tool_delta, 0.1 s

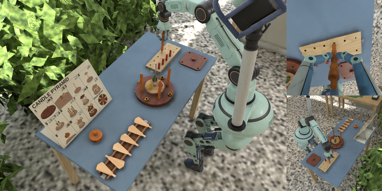R 147 1037 1419, 0 100 0, 98 0 21, 13, tips 0 -14 145, 11 6 146, -14 8 145. Base. Camera 1186, 1 76 65, 100 -1 0

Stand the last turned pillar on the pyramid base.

R495497486500500499487t500519489i476486482m524486483
